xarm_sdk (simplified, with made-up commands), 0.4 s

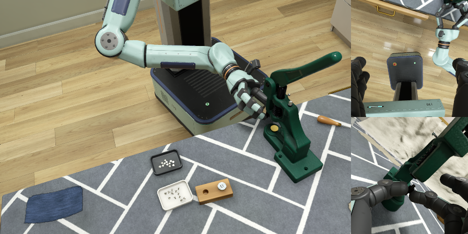R 697 -302 68, 99 -15 0, -12 -78 61, 28, tips 0 -14 159, 15 64 173, -15 10 160. L 526 -86 381, 0 0 -100, 0 -100 0, 152, tips 0 92 177, 15 -91 178, -15 -91 178. Camera 1073 -784 811, -56 28 -78, 57 81 -11
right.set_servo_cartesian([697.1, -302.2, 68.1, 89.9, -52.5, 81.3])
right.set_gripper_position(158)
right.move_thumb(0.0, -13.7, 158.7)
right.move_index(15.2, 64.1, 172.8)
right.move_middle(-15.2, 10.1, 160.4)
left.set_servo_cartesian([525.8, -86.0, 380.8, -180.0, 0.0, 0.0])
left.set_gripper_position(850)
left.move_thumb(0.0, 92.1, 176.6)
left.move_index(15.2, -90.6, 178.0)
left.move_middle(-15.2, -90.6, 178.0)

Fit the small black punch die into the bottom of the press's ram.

right.set_servo_cartesian([700.9, -300.1, 68.5, 90.0, -52.5, 81.2])
right.set_gripper_position(72)
right.move_thumb(0.0, -10.6, 157.0)
right.move_index(15.2, 63.6, 172.8)
right.move_middle(-15.2, 6.5, 158.9)
left.set_servo_cartesian([525.6, -85.9, 380.7, -180.0, 0.0, 0.0])
